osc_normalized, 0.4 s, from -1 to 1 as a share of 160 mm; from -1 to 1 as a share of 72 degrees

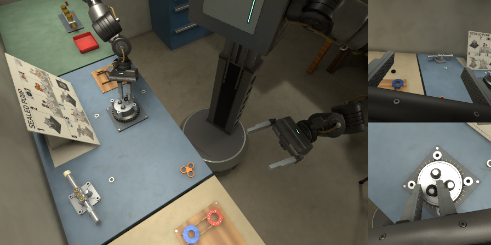R 480 -241 119, 40 27 -87, 55 -83 -1, 23. L 457 331 304, 84 -54 -7, -55 -84 -5, 110. Base. Camera 811 324 868, -43 -32 -84, -61 79 1

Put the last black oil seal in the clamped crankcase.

[-0.003, -0.004, 0.014, -0.133, 0.189, -0.002, 0.89, 0.000, 0.000, 0.000, 0.000, 0.000, 0.000, -1.00, 0.000, 0.000, 0.000]
